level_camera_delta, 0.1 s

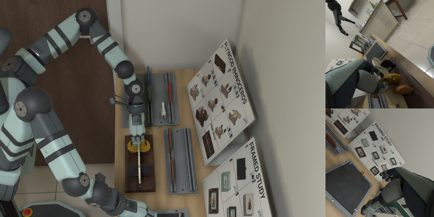R -63 1264 658, 0 100 0, 100 0 7, 81, tips 13 -10 103, 18 89 104, 3 90 105, -11 90 102. L -83 1399 1041, 3 100 -3, -11 3 99, 9, tips 13 -23 104, 13 -53 105, 6 -37 60, -8 -34 53. Base. Camera 1522, 1 76 65, 100 -1 0

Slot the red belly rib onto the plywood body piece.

R500500500500500500500 L500496500500500500501t500501500i500498500m499500502r500500501 B500500500
